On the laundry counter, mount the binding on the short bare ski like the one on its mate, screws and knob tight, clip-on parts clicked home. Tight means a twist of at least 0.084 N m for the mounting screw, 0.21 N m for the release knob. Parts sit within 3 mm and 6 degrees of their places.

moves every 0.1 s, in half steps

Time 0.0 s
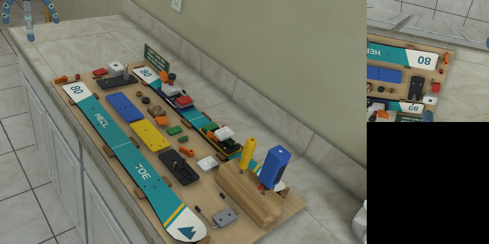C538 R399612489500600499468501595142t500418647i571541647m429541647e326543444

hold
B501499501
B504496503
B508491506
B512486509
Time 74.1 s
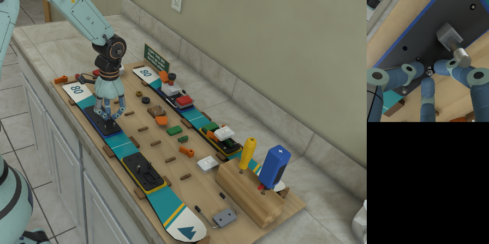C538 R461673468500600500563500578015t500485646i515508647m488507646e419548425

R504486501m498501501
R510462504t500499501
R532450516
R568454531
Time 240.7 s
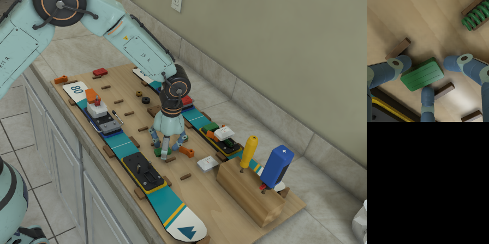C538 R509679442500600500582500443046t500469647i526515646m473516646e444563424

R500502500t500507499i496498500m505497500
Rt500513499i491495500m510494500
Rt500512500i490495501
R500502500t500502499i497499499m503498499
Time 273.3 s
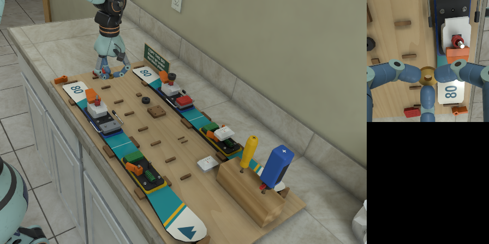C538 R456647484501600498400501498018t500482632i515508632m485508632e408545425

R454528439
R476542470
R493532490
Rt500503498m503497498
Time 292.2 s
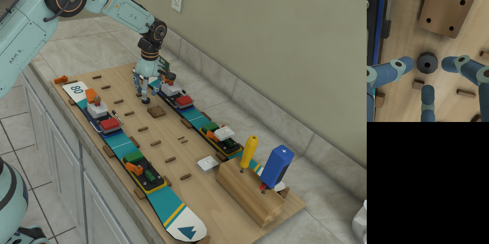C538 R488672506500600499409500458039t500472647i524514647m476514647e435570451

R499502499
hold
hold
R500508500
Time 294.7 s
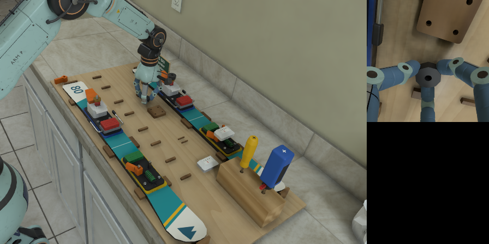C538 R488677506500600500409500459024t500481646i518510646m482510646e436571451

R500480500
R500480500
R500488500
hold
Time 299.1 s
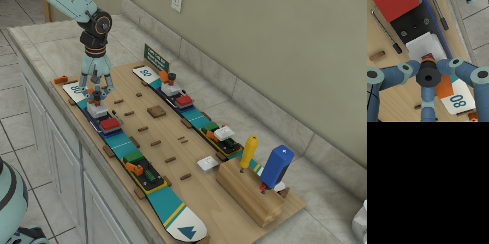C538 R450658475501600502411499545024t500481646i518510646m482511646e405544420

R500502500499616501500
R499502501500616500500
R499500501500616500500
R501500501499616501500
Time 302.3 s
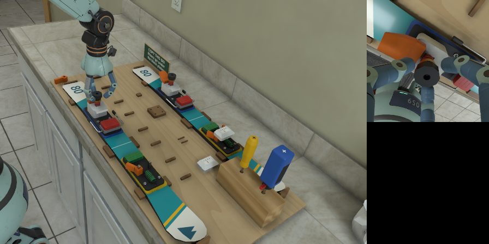C538 R450658475499600500571501429036t500474646i523514646m477513646e406544422

R500500500501382499500
R500500500501382499500
R500498500501382499500
R500498500501384499500
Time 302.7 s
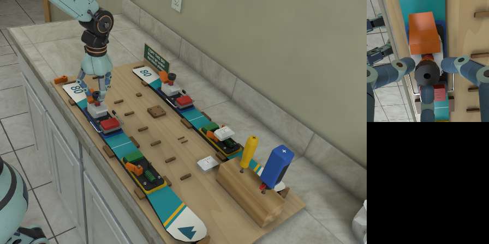C538 R450658475499600500599501511036t500474646i523514646m477513646e406544421

R500500500501384499500
R500500500500382500500
R500500500500382500500
R499500501500382500500
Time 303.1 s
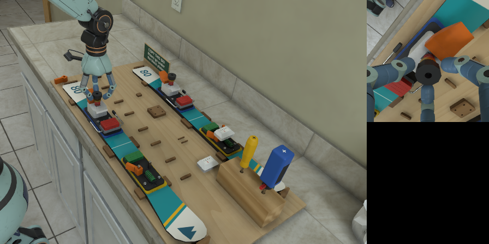C538 R450658475500600500555500584036t500474646i523514646m477513646e406544421

R500500500500382500500
R500500500500382500500
R500500500501384499500
R500500500501382499500
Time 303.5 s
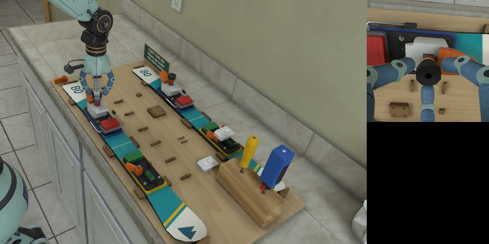C538 R450658475500600500470500595036t500474646i523514646m477513646e406544421

R500500500500382500500
R500500500500382500500
R500500500500382500500
R500500500500382500500
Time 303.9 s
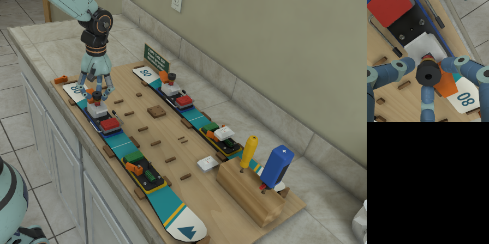C538 R450658475500600500407500537036t500474646i523514646m477513646e406544421

R500500500500382500500t500505500i497498500m504498500
R500500500500382500500
R500500500501390499500m504498500
R500500500501432499500t500504500i497498500m505498500
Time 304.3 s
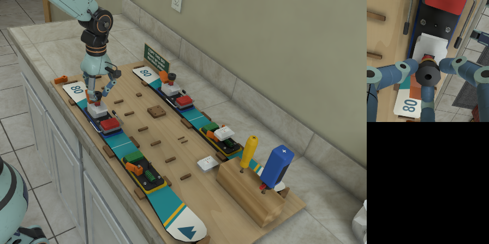C538 R450658475500600500412500453030t500478647i520512646m480511647e406544421

R500498500500476500500t500500501i497498501m501500500
Rt500499500i497498501
Rt500503499i499500500m504499499
R500500500500508500500t500507497i496497497m508496496
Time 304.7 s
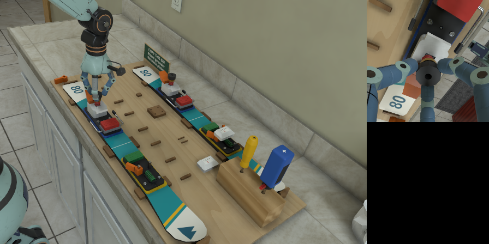C538 R450657475500600500417500444029t500478647i519511647m480511647e406544421

R500502500500550500500t500506498m508496497
R500502500500594500500t500506498i495497497m508496497
R499500499500614500500t500506498i493498497m508494497
R499500499500616500500t500507497i491498497m508493496
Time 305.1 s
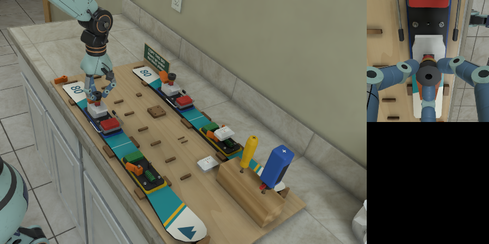C538 R450658475500600500400500499026t500479647i519510646m482511647e406544421

R500500500499616501500t500508497i490497496m509492495
R500500500499616501500t500509497i489497496m510492495
R500500500500616500500t500509496m511492494
R500500500500618500500
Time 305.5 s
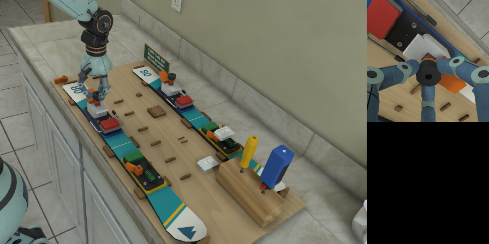C538 R450658475500600500435500576025t500480647i519510646m482511647e406544421

R500500500500616500500i489497495
R501500501500618500500
R501500501500618500500
R501500501500618500500
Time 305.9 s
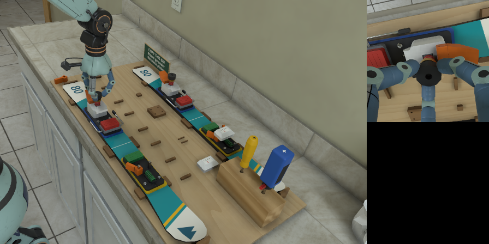C538 R450658475500600500517500598025t500480646i519510646m483511646e406544421

R501500501500616500500
R501500501500616500500
R501500501500616500500i488498496m510491495
R503500500500616500500
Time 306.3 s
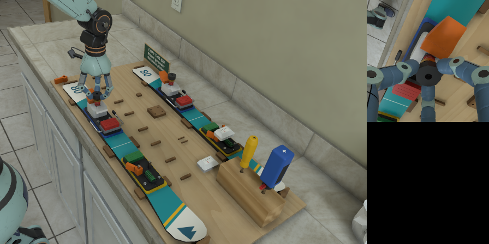C538 R449658475500600500587500550025t500480646i519510646m482511646e406544421

R503500500500618500500
R503500500500616500500
R503500500500616500500
R501500499500618500500
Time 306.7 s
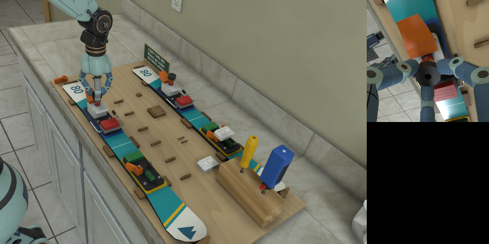C538 R450658475500600500594500465025t500479646i518510646m482510647e406544421

R501500499500618500500
R501500499500616500500
R501500499500618500500
R501500499500616500500t500507497i492499497m509494496
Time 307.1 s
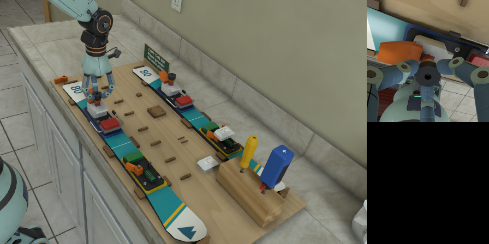C538 R450658475500600500532500405025t500479646i518510646m482510647e406544421

R501500499500616500500t500502499i497500499m503498499
R501500499500608500500t500499500i501500500m499501500
R500500500500570500500t500497500i503502500m498502500
R500500500t500496500i504503500m497502500
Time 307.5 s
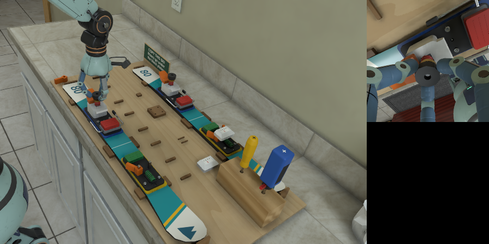C538 R450658475500600500461500408029t500477647i519510646m480512647e406544421

Ri503502500
Ri501501500m497501500
R500500500500492500500t500499500i501501501
R500500500500452500500
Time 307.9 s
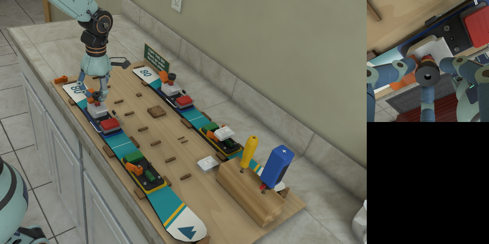C538 R450658475500600500462500408035t500474647i522512646m477513647e406544421

R500500500500408500500
R500500500500386500500
R500500500500382500500
R500500500500382500500m501500500
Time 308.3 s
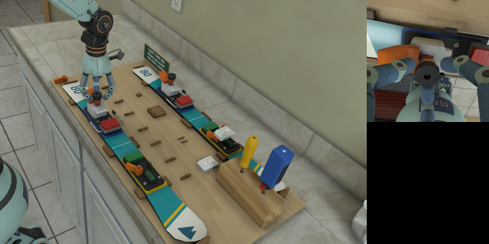C538 R450658475500600500538500407037t500474647i523513647m477513647e406544421

R500500500500382500500
R500500500501382499500
R500500500501382499500
R500500500500384500500
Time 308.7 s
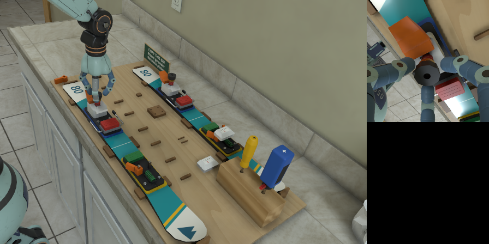C538 R450658475500600500595500470036t500474647i523513647m477513647e406544421

R500500500500382500500
R500500500500384500500
R500500500500382500500
R500500500500382500500
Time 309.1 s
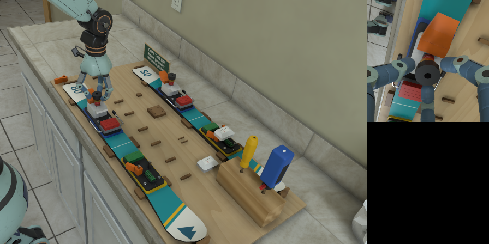C538 R450658475500600500584500555036t500474647i523513647m477513647e406544421

R500500500500382500500
R500500500500384500500
R500500500500384500500
R500500500500382500500
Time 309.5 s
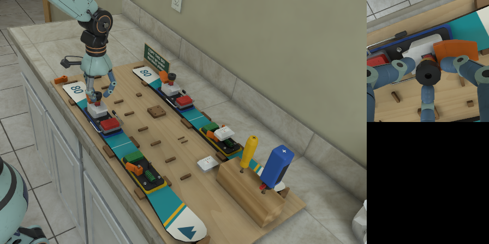C538 R450658475500600500510500599036t500474647i523513647m477513647e406544421

R500500500500382500500
R500500500500384500500
R500500500500384500500
R500500500500382500500
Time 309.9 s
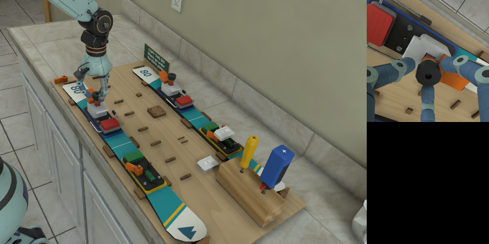C538 R450658475500600500430500571036t500474647i523513647m477513647e406544421

R500500500501382499500
R500500500501382499500
R500500500500382500500t500505500i495497500m505497500
R500500500500382500500
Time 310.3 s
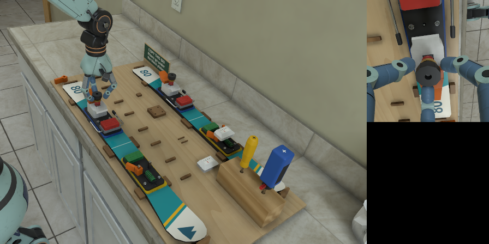C538 R450658475500600500400500490035t500475647i522513647m478513647e406544421

R500500500500390500500t500505500i495497500m505497500
R500500500500432500500t500501500i498499499m503499499
Rt500504498i495497497m507497497
Rt500507496i491495495m511495494
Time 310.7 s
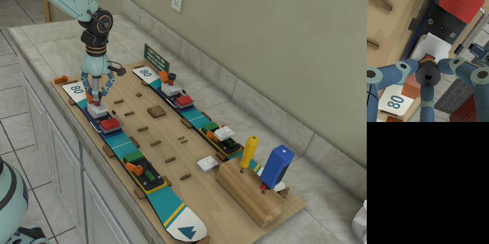C538 R450658475500600500419500441028t500478647i519511647m481510647e406544421

R500500500500500500500t500508496i490494495m512495494
hold
R500498500500508500500
R500498500500550500500
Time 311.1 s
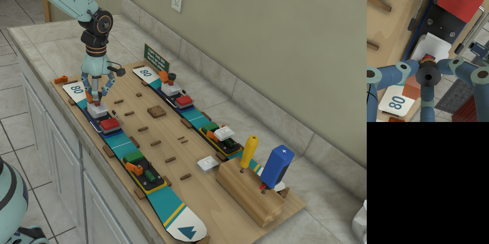C538 R450658475500600500415500447026t500479646i518510646m482510646e406544422

R500498500500592500500
R501498499500614500500t500506498i491496497m508495496
R501498499500618500500i490496496m509494496
R500498500500618500500t500507497i489496495m510493495
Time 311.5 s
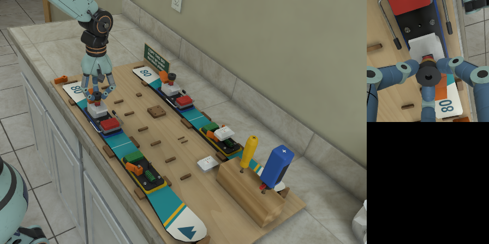C538 R450658475500600500404500528026t500479646i519509646m482511646e406544421

R500498500500618500500m510492495
R500498500500616500500
R500498500499616501500
R500498500499618501500
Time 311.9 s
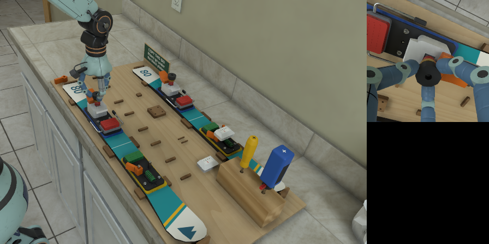C538 R450658475500600500461500592026t500479646i519509646m482511646e406544421

R501498501500618500500
R501498501500616500500
R500498500500618500500i488498495m509492495
R500500500500618500500
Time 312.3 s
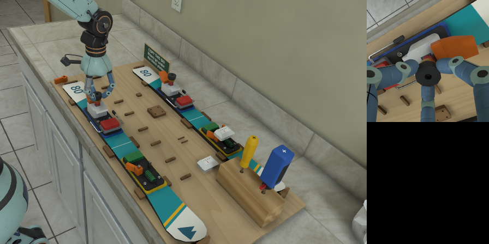C538 R450658475500600500547500588026t500479646i519509646m482510646e406544421

R501498501500618500500
R503498500500616500500
R501500499500616500500
R501498499500618500500
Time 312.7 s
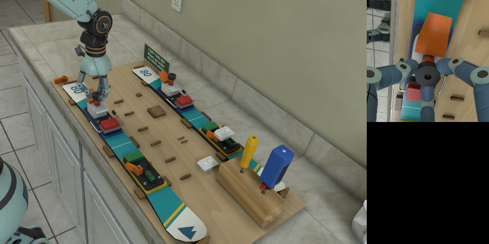C538 R450658475500600500598500520026t500479646i518509646m482510646e406544421

R501498499499620501500
R501498499499618501500
R501498499500616500500
R501498499500618500500
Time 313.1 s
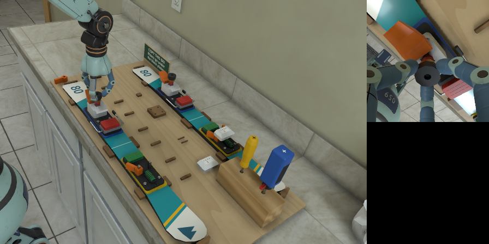C538 R450658475500600500578500437026t500479646i518509646m482509646e406544422

R501498499500618500500
R500498500499618499500t500508497i490498496m509493495
R500498500499618499500t500506498i492499498m507495497
R501498499500618500500t500502499i498499499m503498499
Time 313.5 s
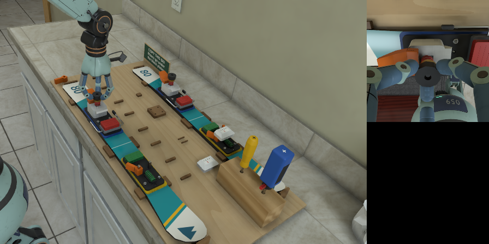C538 R450658475500600500500500400026t500479646i518510646m481510647e406544422

R501498499500610500500t500499500i501500500m499500500
R499500499500570500500t500496500i503501500m498501500
Ri503502500
R500500500
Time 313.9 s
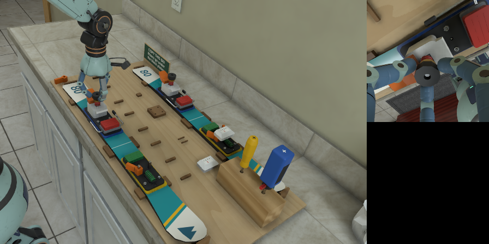C538 R450658475500600500460500408032t500475646i521511646m479511647e406544421

Rm498501500
R500500500500492500500i501502500m498502499
R500500500500452500500t500499500i501502500
R500500500500408500500m499502500
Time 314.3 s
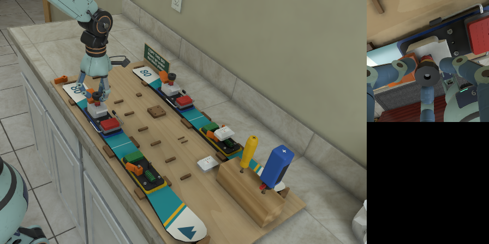C538 R450658475500600500484500401035t500474646i522512646m477512646e406544421

R500500500500386500500
R500500500500384500500i501501500
R500500500500382500500
R500500500500382500500
